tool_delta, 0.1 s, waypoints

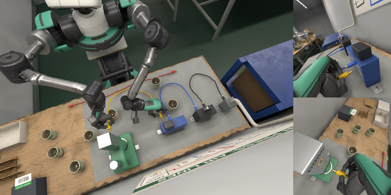R -221 634 131, 47 86 -18, -86 41 -30, 0, tips 18 36 106, 18 57 108, 7 45 63, -10 42 56, -22 42 51. L 19 759 215, 35 91 -22, -91 27 -33, 0, tips 18 -36 105, 19 -57 108, 7 -45 63, -10 -43 56, -22 -42 51. Base. Camera 1609, -7 92 39, 100 8 0

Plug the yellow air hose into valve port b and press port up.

R501499503500501500499t503524483i505476482r500500500l500500500 L499505509501501501499t502476484i505524482m500501501r500501501l500500500 B500500500
